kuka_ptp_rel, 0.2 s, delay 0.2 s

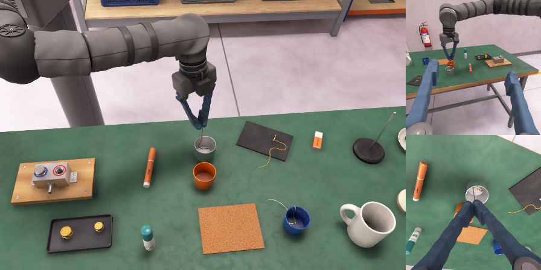R joints 97 44 -104 92 -125 96 -121, 607 -283 950, 14 -12 -98, 63 78 0, 0. L joints 7 31 6 129 -96 86 -79, 396 116 1097, 14 -99 -7, -97 -13 -19, 124. Camera 760 -855 1657, -15 60 -79, 96 28 3

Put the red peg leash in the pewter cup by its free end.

R: PTP_REL {A1 -0.80, A2 -0.25, A3 -0.05, A4 -0.39, A5 -0.20, A6 -0.78, A7 0.40}
R: GRIP(0.2)
